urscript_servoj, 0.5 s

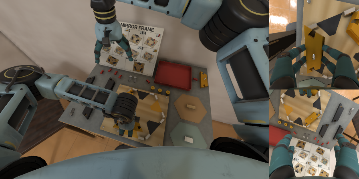R joints 109 4 -90 72 108 -97 -20, 463 46 304, 0 0 -100, 0 100 0, 112, tips 19 -66 131, 19 66 131, -19 66 131, -19 -66 131. L joints 78 20 -101 130 -109 87 99, 244 14 76, 0 1 -100, 97 -23 0, 38, tips 19 27 130, 19 -27 130, -19 -27 131, -19 27 131. Torso joints 752. Base. Head -5 58. Camera 123 -6 587, 53 -5 -85, -9 -100 0
servoj([1.9031, 0.0658, -1.5661, 1.2623, 1.8796, -1.6971, -0.3542]) # right
rq_move(0) # right
set_thumb([0.019, -0.066, 0.131]) # right
set_index([0.019, 0.066, 0.131]) # right
set_middle([-0.019, 0.066, 0.131]) # right
set_ring([-0.019, -0.066, 0.131]) # right
servoj([1.3544, 0.3442, -1.7653, 2.2704, -1.9007, 1.5108, 1.7299]) # left
rq_move(169) # left
set_thumb([0.019, 0.027, 0.130]) # left
set_index([0.019, -0.027, 0.130]) # left
set_middle([-0.019, -0.027, 0.131]) # left
set_ring([-0.019, 0.027, 0.131]) # left
set_torso([0.752])
set_base([0.000, 0.000, 0.0000])
set_head([-0.0882, 1.0118])

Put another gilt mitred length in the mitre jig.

servoj([1.9027, 0.0679, -1.5659, 1.2652, 1.8790, -1.6952, -0.3537]) # right
servoj([1.3221, 0.2640, -1.8198, 2.2108, -1.9541, 1.4731, 1.6214]) # left
rq_move(204) # left
set_thumb([0.019, 0.016, 0.128]) # left
set_index([0.019, -0.009, 0.125]) # left
set_middle([-0.019, -0.009, 0.126]) # left
set_ring([-0.019, 0.009, 0.126]) # left
set_base([0.000, 0.000, -0.0001])
